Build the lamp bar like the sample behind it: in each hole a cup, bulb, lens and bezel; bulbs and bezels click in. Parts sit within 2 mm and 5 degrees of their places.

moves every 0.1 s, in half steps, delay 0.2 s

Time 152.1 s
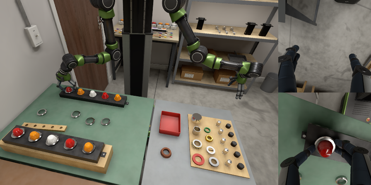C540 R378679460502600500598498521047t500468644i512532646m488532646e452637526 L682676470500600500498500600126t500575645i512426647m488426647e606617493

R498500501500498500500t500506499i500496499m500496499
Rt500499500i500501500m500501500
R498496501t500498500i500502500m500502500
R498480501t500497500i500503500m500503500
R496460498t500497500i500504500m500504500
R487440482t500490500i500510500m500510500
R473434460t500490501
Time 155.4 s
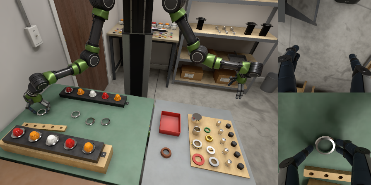C540 R349686413500600500597500523056t500463645i512535646m488536646e419628485 L682676470500600500498500600126t500575645i512426647m488426647e606617493

Rt500501500i500495500m500495500
Rt500504500i500498500m500498500
R498500501t500513497i500492499m500492499
R499498503t500522494i500485497m500486497
R501484506500498500500t500524493i500483496m500483496
R509468511i500481496m500481496
R528450527500496500500
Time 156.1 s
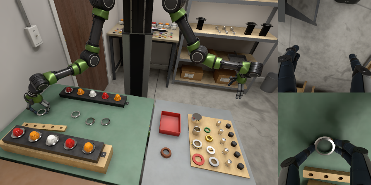C540 R349687413500600500597500523049t500467645i512533646m488533646e419628485 L682676470500600500498500600126t500575645i512426647m488426647e606617493

R550440544500494500500
R572440564500494500500i500481495
R585444575500494500500
R595452583500494500500
R599460585500492500500
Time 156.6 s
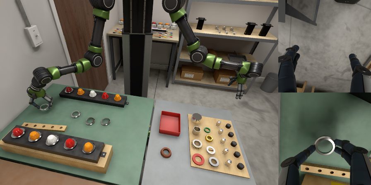C540 R356678419500600500597500526048t500468644i512533646m488532646e424632492 L682676470500600500498500600126t500575645i512426647m488426647e606617493

R598468588501492497500
R598472588501492497500
R598476588501492497500
R601480589502492499500
R600484587502494499500
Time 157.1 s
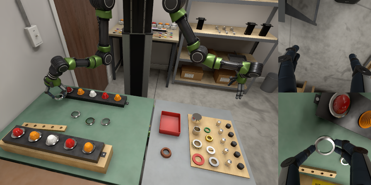C540 R378669437500600500595500531047t500468644i512532646m488532646e441638514 L682676470500600500498500600126t500575645i512426647m488426647e606617493

R596490585500494500500
R580498573500494500500
R563506558501494497500
R539510537
R519512519
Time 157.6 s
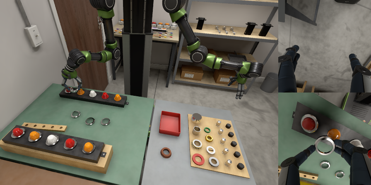C540 R395667452499600500594501535047t500468644i512532646m488532646e451637531 L682676470500600500498500600126t500575645i512426647m488426647e606617493

hold
R499504503500500500500
hold
hold
hold
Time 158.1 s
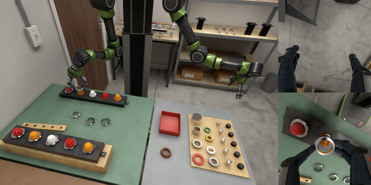C540 R400668456500600500593500536047t500468644i512532646m488532646e454635537 L682676470500600500498500600126t500575645i512426647m488426647e606617493

R497514502501500497500
R497528502
R497540502
R498544501
R498540501
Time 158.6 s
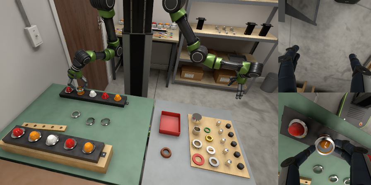C540 R400672456501600501593499536047t500468644i512532646m488532646e454635537 L682676470500600500498500600126t500575645i512426647m488426647e606617493

R498534501
R499530503
R499530503
R499534503
R498536501
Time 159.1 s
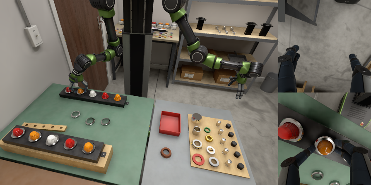C540 R400678456501600500593499536047t500468644i512532646m488532646e454635538 L682676470500600500498500600126t500575645i512426647m488426647e606617493

R498536504
R498532504
R499520503
R499508503
R499498503
